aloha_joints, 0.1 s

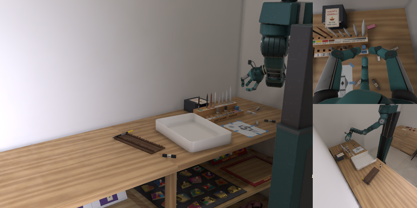R joints 53 48 53 70 -94 63, 584 -365 199, 66 2 -75, -36 -87 -34, 23, tips 0 -20 152, 17 10 152, -17 10 153. Torso joints 703. Base. Camera -958 1201 747, 82 -49 -30, -51 -86 0
[0.923, 0.832, 0.930, 1.213, -1.648, 1.096, 0.16, 0.000, -0.020, 0.152, 0.017, 0.010, 0.152, -0.017, 0.010, 0.153, 0.703, 0.000, 0.000, 0.000]

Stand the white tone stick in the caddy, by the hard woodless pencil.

[0.965, 0.856, 0.888, 1.305, -1.510, 1.308, 0.16, 0.000, -0.020, 0.152, 0.017, 0.009, 0.152, -0.018, 0.010, 0.153, 0.703, 0.000, 0.000, 0.000]
